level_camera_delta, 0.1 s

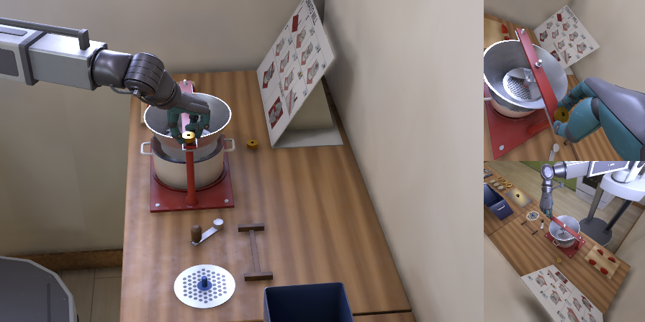R -123 941 1424, 0 100 0, 76 0 65, 25, tips 14 27 122, 24 66 123, 7 68 123, -9 31 78, -18 32 70. Base. Camera 1142, 0 58 81, 100 0 0

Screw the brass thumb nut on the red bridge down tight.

R500501501500552500482t503519493i498494498m499490496r500499496l501500498 B500500500
